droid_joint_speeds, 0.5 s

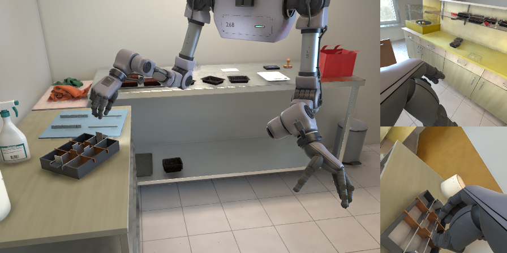R joints 5 12 113 3 -71 -13, 520 -357 162, 19 -29 -94, 97 22 12, 29, tips 15 25 125, 22 69 125, 5 69 126, -11 40 66, -27 38 59. L joints 2 7 95 -35 -69 118, 513 422 104, 64 2 -77, 12 -99 7, 96, tips 15 12 123, 26 -105 124, 5 -106 125, -16 -106 122, -40 -102 103. Torso joints 665. Base. Camera 1241 494 595, -76 -49 -42, -54 84 0

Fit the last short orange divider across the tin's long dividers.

[-0.01, -0.01, 0.03, -0.01, -0.03, 0.00, 0.70, 0.000, 0.000, 0.000, 0.000, 0.000, 0.000, 0.000, 0.000, 0.000, 0.000, 0.000, 0.000, 0.000, 0.000, 0.000, 0.00, 0.00, 0.00, 0.00, 0.00, 0.00, 0.00, 0.000, 0.000, 0.000, 0.000, 0.000, 0.000, 0.000, 0.000, 0.000, 0.000, 0.000, 0.000, 0.000, 0.000, 0.000, 0.000, 0.000, 0.000, 0.000]
